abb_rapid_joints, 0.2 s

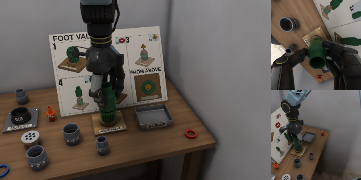R joints 5 28 33 118 -25 40 24, 577 210 127, 0 -1 -100, 94 34 0, 52, tips 0 -35 176, 30 27 177, 0 40 178, -30 26 177. Torso joints 471. Camera 163 -248 548, 65 53 -55, 63 -78 0
MoveAbsJ [5.1,28.4,33.3,118.5,-24.6,39.9,24.4], vmax, fine, tool0;
g_MoveTo 51.9;
Set_thumb [0.0,-35.0,175.7];
Set_index [30.3,26.5,177.0];
Set_middle [0.0,40.1,178.3];
Set_ring [-30.3,26.0,177.1];
Set_torso [471.1];

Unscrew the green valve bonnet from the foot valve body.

MoveAbsJ [10.3,30.3,39.8,118.4,-29.8,41.3,2.9], vmax, fine, tool0;
g_MoveTo 37.1;
Set_thumb [0.0,-21.6,172.4];
Set_index [30.3,24.5,176.6];
Set_middle [0.0,27.9,176.2];
Set_ring [-30.3,24.1,176.7];
